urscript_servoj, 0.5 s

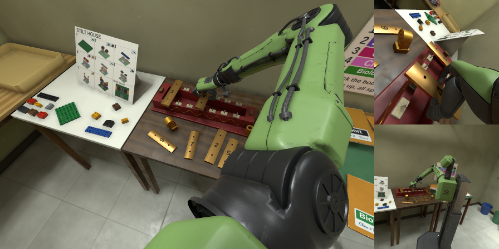R joints -50 105 84 10 78, 456 -538 97, 9 -21 -97, 91 41 0, 21, tips 19 22 107, 19 71 108, 6 45 63, -10 43 55. Torso joints 659. Base. Head -46 53. Camera 102 -54 666, 42 -43 -80, -72 -70 0
servoj([-0.8758, 1.8380, 1.4740, 0.1763, 1.3611])
rq_move(198)
set_thumb([0.019, 0.022, 0.107])
set_index([0.019, 0.071, 0.108])
set_middle([0.006, 0.045, 0.063])
set_ring([-0.010, 0.043, 0.055])
set_torso([0.659])
set_base([0.000, 0.000, 0.0000])
set_head([-0.8009, 0.9204])

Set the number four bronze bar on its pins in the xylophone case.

servoj([-0.8737, 1.8408, 1.4727, 0.1770, 1.3627])
rq_move(238)
set_thumb([0.020, 0.043, 0.098])
set_index([0.021, 0.052, 0.099])
set_middle([0.006, 0.045, 0.064])
set_ring([-0.010, 0.042, 0.056])
set_torso([0.636])
set_base([0.000, 0.000, -0.0002])
